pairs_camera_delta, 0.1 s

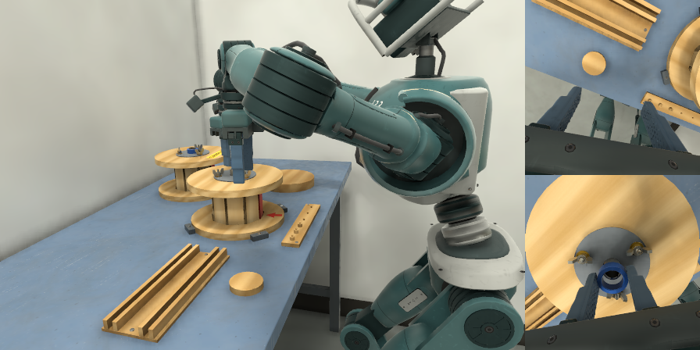R -76 -41 1047, 4 96 28, 71 -23 66, 37. L -37 -9 755, 4 96 28, 15 -29 95, 80. Base. Camera 424, -5 -96 -28

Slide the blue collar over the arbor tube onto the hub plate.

R: position x=+0 y=+2 z=+1 grip=-37 | base forward=+0 left=+0 turn_left=+0.0
